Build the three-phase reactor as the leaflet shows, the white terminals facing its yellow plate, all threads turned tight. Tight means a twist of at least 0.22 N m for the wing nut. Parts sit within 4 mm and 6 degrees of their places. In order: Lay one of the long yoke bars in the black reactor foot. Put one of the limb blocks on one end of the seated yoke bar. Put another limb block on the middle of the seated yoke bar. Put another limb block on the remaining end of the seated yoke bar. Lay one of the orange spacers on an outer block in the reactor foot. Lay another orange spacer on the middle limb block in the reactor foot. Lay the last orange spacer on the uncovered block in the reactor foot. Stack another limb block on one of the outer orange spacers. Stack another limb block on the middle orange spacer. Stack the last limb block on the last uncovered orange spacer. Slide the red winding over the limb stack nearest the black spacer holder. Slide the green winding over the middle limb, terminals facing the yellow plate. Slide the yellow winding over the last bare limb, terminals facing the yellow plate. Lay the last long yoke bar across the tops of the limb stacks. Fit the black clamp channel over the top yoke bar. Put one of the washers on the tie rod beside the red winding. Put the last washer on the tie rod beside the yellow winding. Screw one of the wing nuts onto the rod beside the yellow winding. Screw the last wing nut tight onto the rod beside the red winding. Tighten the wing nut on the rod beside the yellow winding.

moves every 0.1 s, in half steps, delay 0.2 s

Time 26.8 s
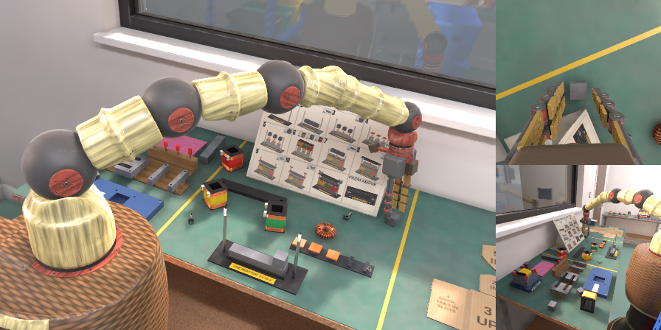C533 R617705510510599490429500429045e521599474

hold
hold
R496496498500500500464
hold
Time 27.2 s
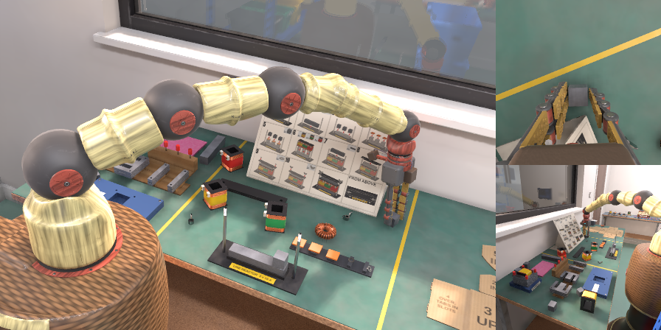C533 R617710509510599491430500429036e522601474

hold
hold
hold
hold
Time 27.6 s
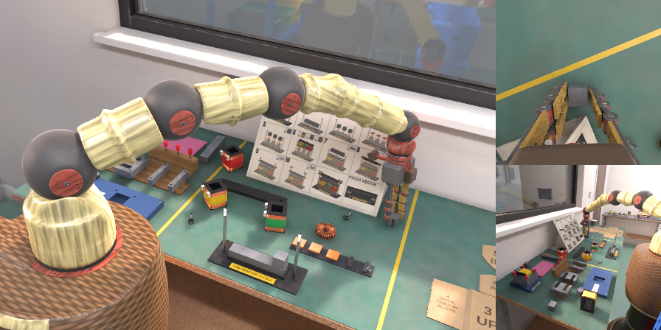C533 R617710509510599491430500429036e522601474

hold
hold
hold
hold
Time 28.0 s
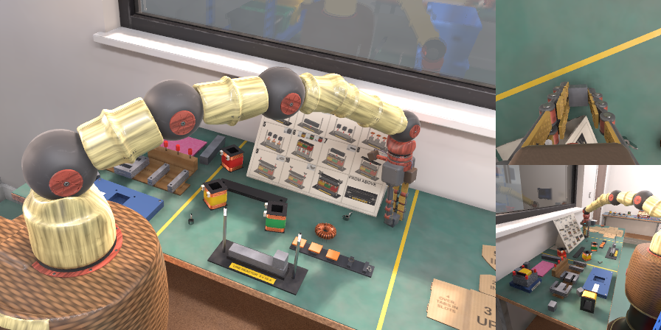C533 R617710509510599491430500429030e522601474

hold
hold
R494480499
R491460502
